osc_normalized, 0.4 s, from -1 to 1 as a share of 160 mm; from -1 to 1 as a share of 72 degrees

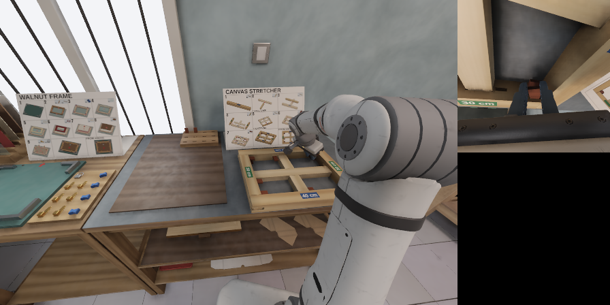R 615 -101 37, 34 -46 -82, 80 60 0, 19. Base. Camera 9 166 461, 79 15 -60, 18 -98 0

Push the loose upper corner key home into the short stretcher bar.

[-0.016, 0.025, 0.045, 0.000, 0.000, 0.000, 0.61, 0.000, 0.000, 0.000]
